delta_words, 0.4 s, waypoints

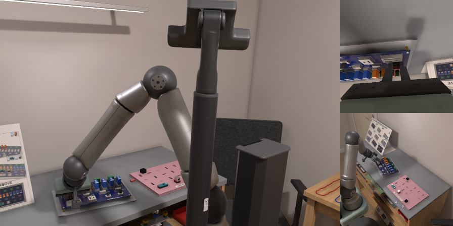R -329 584 1011, -28 77 57, -90 0 -44, 18. Base. Camera 625, 1 25 97, 100 -4 0

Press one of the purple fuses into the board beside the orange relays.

R right 1 up 1 near 1 tipaway 0 open 13 B500500500
